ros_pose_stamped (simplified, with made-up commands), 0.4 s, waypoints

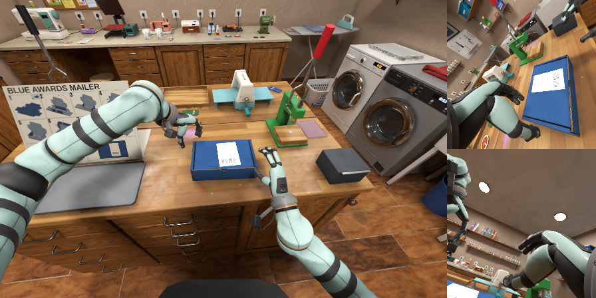R 442 -111 154, 88 38 -27, 37 -21 90, 55, tips 12 5 104, 18 73 106, 3 72 105. L 525 100 166, 1 0 -100, -77 64 -1, 55, tips 13 -5 105, 18 -73 105, 4 -73 105. Base. Head -1 41. Camera 117 -1 541, 70 -1 -72, -1 -100 0
right_pose: {position: {x: 0.4418, y: -0.1115, z: 0.1536}, orientation: {x: 0.547, y: 0.582, z: 0.552, w: 0.240}}
right_gripper: {position: 0.0547}
right_thumb: {thumb_x: 0.0124, thumb_y: 0.0053, thumb_z: 0.1045}
right_index: {index_x: 0.0179, index_y: 0.0728, index_z: 0.1056}
right_middle: {middle_x: 0.0031, middle_y: 0.0725, middle_z: 0.1052}
left_pose: {position: {x: 0.5254, y: 0.0995, z: 0.1660}, orientation: {x: -0.424, y: 0.905, z: -0.002, w: 0.003}}
left_gripper: {position: 0.0552}
left_thumb: {thumb_x: 0.0125, thumb_y: -0.0055, thumb_z: 0.1048}
left_index: {index_x: 0.0176, index_y: -0.0732, index_z: 0.1052}
left_middle: {middle_x: 0.0037, middle_y: -0.0734, middle_z: 0.1051}
base: {forward: 0.0000, left: 0.0000, turn_left: 0.000}
head: {pan: -0.011, tilt: 0.722}

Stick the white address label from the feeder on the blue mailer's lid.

right_pose: {position: {x: 0.4417, y: -0.1111, z: 0.1538}, orientation: {x: 0.547, y: 0.581, z: 0.552, w: 0.241}}
right_gripper: {position: 0.0546}
right_thumb: {thumb_x: 0.0125, thumb_y: 0.0053, thumb_z: 0.1045}
right_index: {index_x: 0.0178, index_y: 0.0726, index_z: 0.1055}
right_middle: {middle_x: 0.0031, middle_y: 0.0727, middle_z: 0.1052}
left_pose: {position: {x: 0.5187, y: 0.1139, z: 0.1714}, orientation: {x: -0.424, y: 0.906, z: 0.001, w: -0.002}}
left_gripper: {position: 0.0549}
left_thumb: {thumb_x: 0.0127, thumb_y: -0.0060, thumb_z: 0.1043}
base: {forward: -0.0001, left: 0.0000, turn_left: 0.000}
